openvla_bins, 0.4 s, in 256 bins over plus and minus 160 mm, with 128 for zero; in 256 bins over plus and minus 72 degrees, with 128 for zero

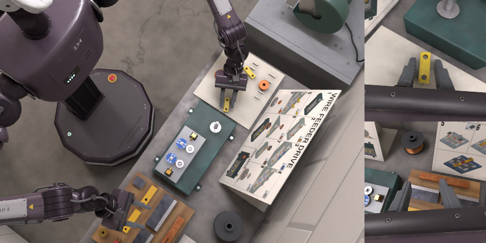R -117 284 1149, 69 37 63, -30 93 -22, 47. L 166 -67 1426, -9 83 55, -99 -14 4, 30. Base. Camera 1401, 0 -23 -97

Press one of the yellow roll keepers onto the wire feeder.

128 128 128 128 128 128 108 128 128 128 128 128 128 17 128 128 128
